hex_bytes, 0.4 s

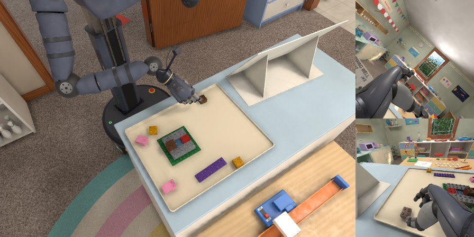R 55 792 638, 54 78 31, 49 0 -87, 29, tips 15 16 125, 15 77 125, 6 43 74, -10 40 66, -22 39 60. L 182 379 790, -23 1 -97, -96 18 23, 96, tips 15 12 123, 21 -106 124, 4 -106 125, -13 -107 122, -28 -104 102. Camera 1662, -2 84 55, 100 3 0

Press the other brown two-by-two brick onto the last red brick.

80A7ED910800800800C638038418018007C4800800800800800800800800800800800800800800800800000800800800800800800800800800800800800800800800
